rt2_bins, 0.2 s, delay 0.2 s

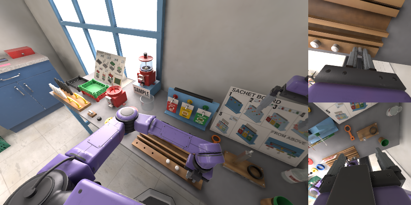R 451 -300 345, 0 0 -100, -46 -89 0, 94. L 284 -107 29, -16 4 -99, -25 -97 0, 18. Base. Camera 129 25 607, 69 22 -69, 30 -95 0

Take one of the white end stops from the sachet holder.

0 128 128 128 128 128 128 0 133 128 144 126 118 128 255 128 128 128
